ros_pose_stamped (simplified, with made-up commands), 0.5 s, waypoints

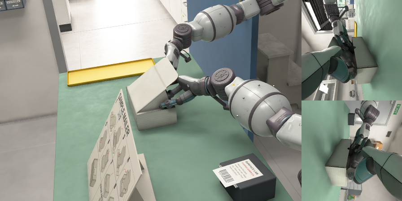R 648 -385 952, 88 12 -46, -3 98 19, 8, tips 22 46 152, 29 64 154, 6 84 154. L 647 -190 951, 88 -7 -47, -3 98 -19, 10, tips 21 -47 152, 30 -66 154, 6 -91 153. Base. Camera 893 1017 1675, -14 -85 -50, -97 22 -9
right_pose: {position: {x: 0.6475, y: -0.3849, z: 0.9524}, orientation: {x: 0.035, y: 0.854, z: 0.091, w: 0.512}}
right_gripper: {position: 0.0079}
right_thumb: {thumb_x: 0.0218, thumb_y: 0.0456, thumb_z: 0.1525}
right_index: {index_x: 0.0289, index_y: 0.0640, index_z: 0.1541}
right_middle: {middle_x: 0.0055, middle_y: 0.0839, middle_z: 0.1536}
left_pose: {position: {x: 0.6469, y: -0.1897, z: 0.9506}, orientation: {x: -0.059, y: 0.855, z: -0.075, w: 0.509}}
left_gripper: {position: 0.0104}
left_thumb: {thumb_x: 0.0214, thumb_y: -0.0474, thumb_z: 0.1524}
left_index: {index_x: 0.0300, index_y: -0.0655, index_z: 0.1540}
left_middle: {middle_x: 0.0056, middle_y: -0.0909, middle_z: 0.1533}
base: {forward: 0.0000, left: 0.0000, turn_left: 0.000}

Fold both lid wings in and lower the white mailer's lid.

right_pose: {position: {x: 0.6476, y: -0.3842, z: 0.9514}, orientation: {x: 0.034, y: 0.854, z: 0.092, w: 0.511}}
right_gripper: {position: 0.0091}
right_thumb: {thumb_x: 0.0217, thumb_y: 0.0445, thumb_z: 0.1526}
right_index: {index_x: 0.0289, index_y: 0.0647, index_z: 0.1535}
right_middle: {middle_x: 0.0055, middle_y: 0.0840, middle_z: 0.1537}
left_pose: {position: {x: 0.6469, y: -0.1906, z: 0.9499}, orientation: {x: -0.058, y: 0.856, z: -0.076, w: 0.508}}
left_gripper: {position: 0.0000}
left_thumb: {thumb_x: 0.0222, thumb_y: -0.0556, thumb_z: 0.1493}
left_index: {index_x: 0.0299, index_y: -0.0597, index_z: 0.1512}
left_middle: {middle_x: 0.0056, middle_y: -0.0910, middle_z: 0.1534}
base: {forward: 0.0002, left: 0.0003, turn_left: 0.000}
